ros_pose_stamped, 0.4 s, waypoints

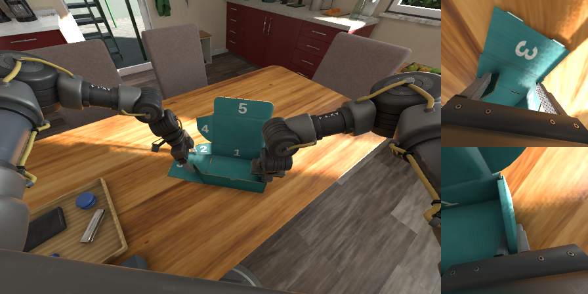R 498 -116 779, 36 -3 -93, -3 -100 2, 10. L 523 172 799, 6 -32 -95, 99 16 0, 95. Base. Camera 124 12 1344, 66 7 -75, 12 -99 0
right_pose: {position: {x: 0.4985, y: -0.1161, z: 0.7788}, orientation: {x: 0.983, y: -0.011, z: 0.181, w: 0.012}}
right_gripper: {position: 0.0099}
left_pose: {position: {x: 0.5231, y: 0.1722, z: 0.7986}, orientation: {x: 0.639, y: 0.751, z: -0.105, w: 0.127}}
left_gripper: {position: 0.0954}
base: {forward: 0.0000, left: 0.0000, turn_left: 0.000}

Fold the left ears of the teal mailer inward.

right_pose: {position: {x: 0.5013, y: -0.1103, z: 0.7678}, orientation: {x: 0.980, y: 0.011, z: 0.199, w: -0.001}}
right_gripper: {position: 0.0000}
left_pose: {position: {x: 0.5014, y: 0.1367, z: 0.7968}, orientation: {x: 0.653, y: 0.737, z: -0.114, w: 0.129}}
left_gripper: {position: 0.0549}
base: {forward: -0.0001, left: 0.0000, turn_left: -0.002}
